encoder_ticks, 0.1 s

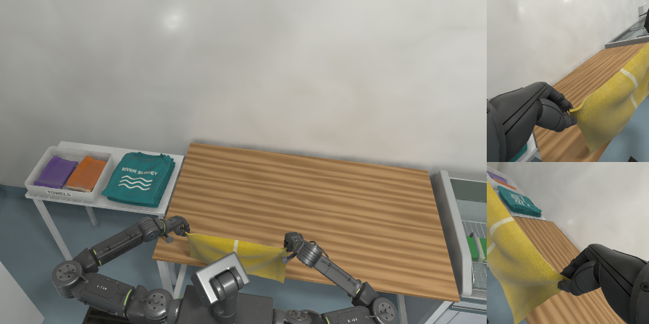R joints 53 68 -45 140 55 -69 48, 455 -193 302, 17 14 -98, 92 33 21, 2, tips 12 28 105, 18 42 105, 3 43 106, -10 38 103, -23 40 92. L joints 91 86 -92 130 82 -37 32, 457 209 299, 8 -36 -93, -92 33 -20, 1, tips 12 -32 105, 18 -48 106, 3 -43 105, -11 -40 103, -23 -42 92. Torso joints 781. Base. Camera -414 -101 1651, 69 7 -72, 14 -99 3
2652,2822,1531,3636,2675,1257,2598,2,12,28,105,18,42,105,3,43,106,-10,38,103,-23,40,92,3085,3029,998,3529,2984,1629,2412,1,12,-32,105,18,-48,106,3,-43,105,-11,-40,103,-23,-42,92,781,0,0,2048

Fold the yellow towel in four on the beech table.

2652,2822,1531,3636,2675,1258,2598,0,13,32,104,17,39,104,3,42,105,-10,38,103,-23,40,92,3084,3029,998,3529,2984,1629,2413,0,13,-33,104,17,-46,105,3,-43,105,-11,-40,103,-23,-42,92,781,-26,0,2052
